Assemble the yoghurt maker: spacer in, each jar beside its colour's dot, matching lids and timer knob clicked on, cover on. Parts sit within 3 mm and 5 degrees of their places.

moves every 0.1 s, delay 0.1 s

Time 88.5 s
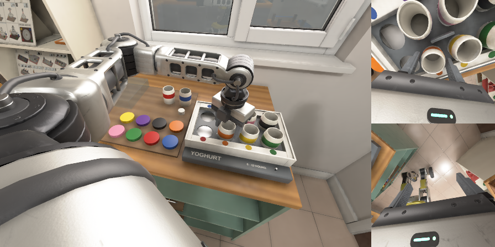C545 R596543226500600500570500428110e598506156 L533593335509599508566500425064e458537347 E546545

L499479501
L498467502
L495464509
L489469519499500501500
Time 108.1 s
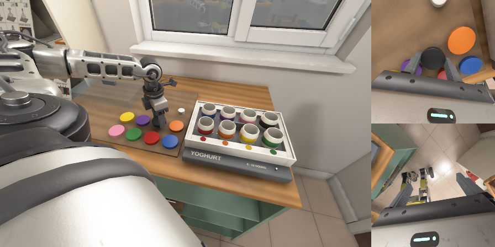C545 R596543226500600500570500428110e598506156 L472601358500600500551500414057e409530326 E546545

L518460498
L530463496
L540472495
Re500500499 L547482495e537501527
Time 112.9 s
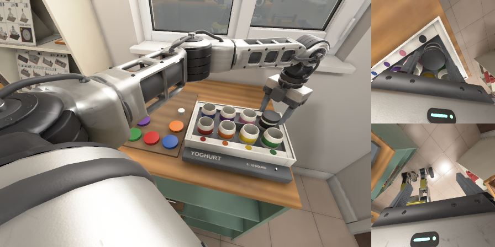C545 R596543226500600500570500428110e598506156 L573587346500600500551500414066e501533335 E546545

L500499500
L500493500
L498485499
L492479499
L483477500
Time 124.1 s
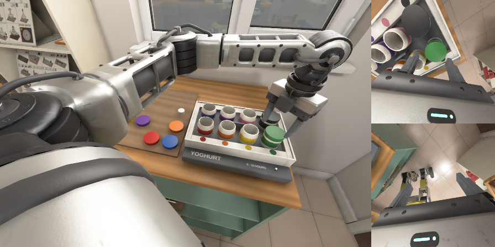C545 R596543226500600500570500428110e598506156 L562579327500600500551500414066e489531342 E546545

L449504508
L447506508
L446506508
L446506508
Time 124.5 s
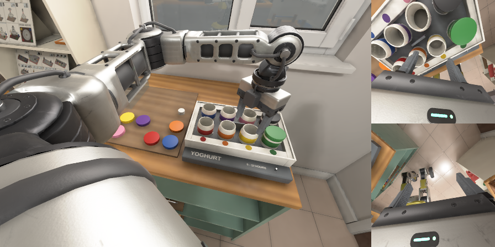C545 R596543226500600500570500428110e598506156 L540580330501600500551500414070e466532347 E546545

L446506508e446499499
L445506508e444498494
L445506508e443498489
L446506508
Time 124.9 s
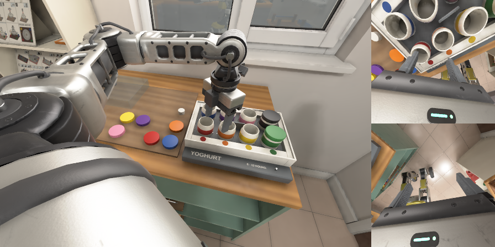C545 R596543226500600500570500428110e598506156 L519582334501600501551500414070e447532346 E546545

L446506508
L446506508
L446506508
L447505508
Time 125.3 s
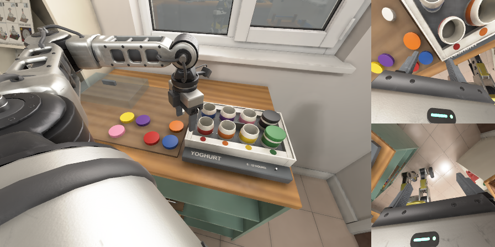C545 R596543226500600500570500428110e598506156 L492585338501600500551500414070e416531333 E546545

L447505508
L447505509
L446506508
L446506508e472496456
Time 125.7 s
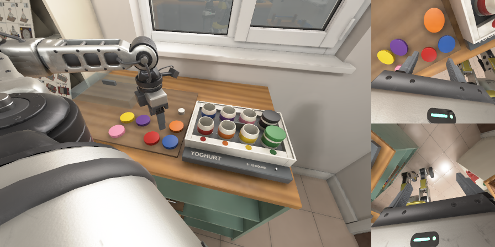C545 R596543226500600500570500428110e598506156 L468587341501600500551500414070e399527314 E546545

L446505508e476497456
L447505509e482496460
L448508508e487496465
L452511507e491497471
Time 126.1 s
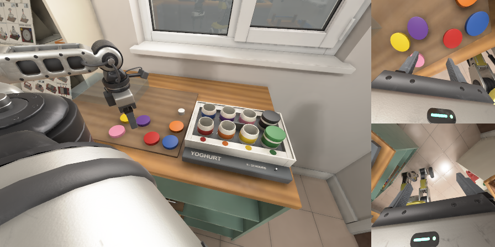C545 R596543226500600500570500428110e598506156 L444590345501600500551500414070e390526296 E546545

L464518505e495499482
L478525503
L491523502
L498516500
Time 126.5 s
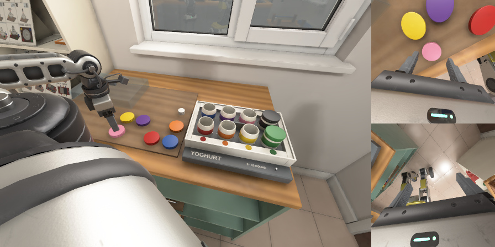C545 R596543226500600500570500428110e598506156 L431599347500600500551500414070e389526291 E546545

L500507500
L500502500
hold
hold
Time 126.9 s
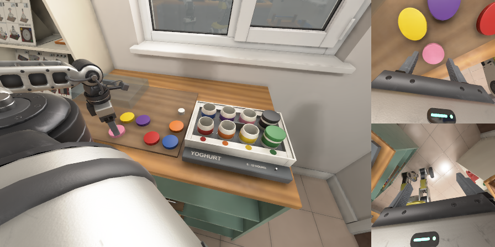C545 R596543226500600500570500428110e598506156 L430602347500600500551500414070e389526292 E546545

hold
L500504500
L501508500
L501511501
L500513500
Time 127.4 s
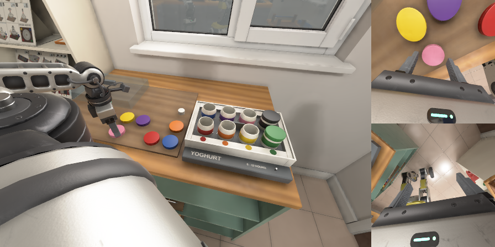C545 R596543226500600500570500428110e598506156 L431604347500600500551500414070e389526293 E546545

L500511500
L500507500
hold
hold
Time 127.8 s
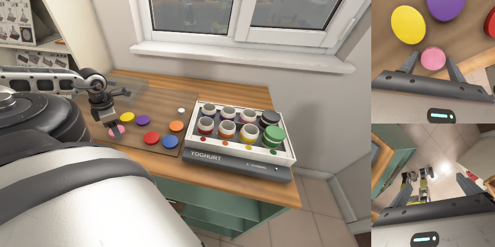C545 R596543226500600500570500428110e598506156 L431608347500600500551500414070e390526294 E546545

L500500500500500500476
hold
hold
hold
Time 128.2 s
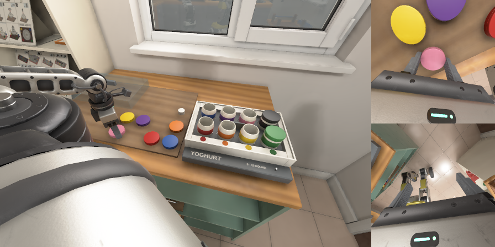C545 R596543226500600500570500428110e598506156 L431608347500600500551500414057e390526295 E546545

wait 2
L500493500
L501484500e498500494
L506471500e499501495
L514463500
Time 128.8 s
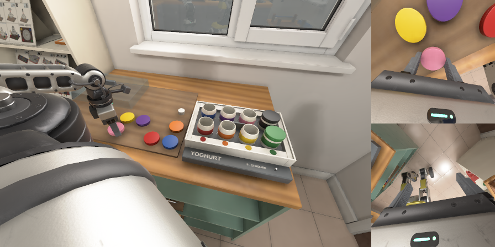C545 R596543226500600500570500428110e598506156 L432601347500600501551500414057e389526293 E546545

L528466500
L542475501
L550484502
L554491502e520508544
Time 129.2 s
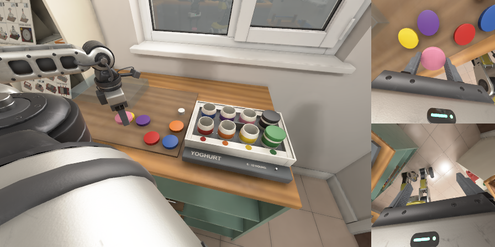C545 R596543226500600500570500428110e598506156 L448589348500600500551500414057e393526303 E546545

L554493501e525508545
L554493501e529507545
L554493501
L554493502
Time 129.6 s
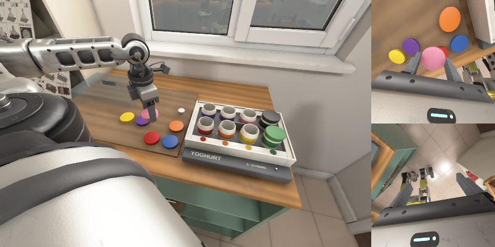C545 R596543226500600500570500428110e598506156 L469587348500600500551500414057e401529318 E546545

L554493501
L554493501
L554493501
L553493501500500500500
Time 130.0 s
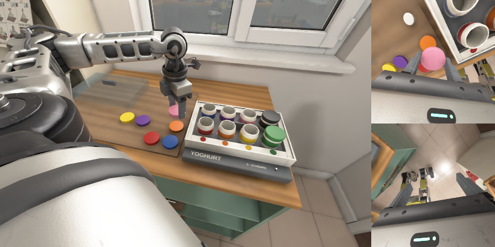C545 R596543226500600500570500428110e598506156 L493583349500600500551500414057e420531335 E546545

L553493502
L554493502
L554493501e552497513
L554492501e552493509
